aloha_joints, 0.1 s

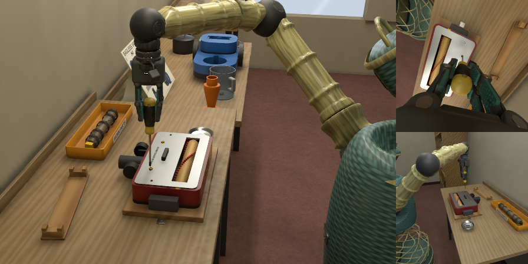R joints 138 34 67 96 129 94 -41, 682 -117 213, 0 0 -100, 100 10 0, 31. Torso joints 403. Camera 432 1051 744, 9 -89 -44, -99 -11 2
[2.414, 0.602, 1.167, 1.668, 2.248, 1.633, -0.721, 0.28, 0.403]

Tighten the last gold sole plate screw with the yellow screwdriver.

[2.351, 0.621, 1.255, 1.664, 2.204, 1.681, -1.159, 0.19, 0.403]
